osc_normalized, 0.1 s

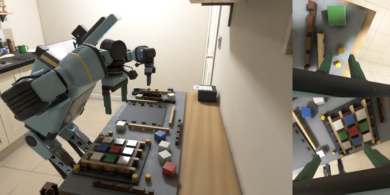R 426 -298 1073, 0 0 -100, -17 -99 0, 110. L 413 373 931, 0 0 -100, -6 100 0, 38. Base. Camera 691 -970 1406, -20 90 -39, 98 22 0

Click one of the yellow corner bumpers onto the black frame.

[0.000, 0.000, 0.000, 0.000, 0.000, 0.000, -1.00, 0.000, 0.000, 0.000, 0.000, 0.000, 0.000, 0.36, 0.000, 0.000, 0.000]
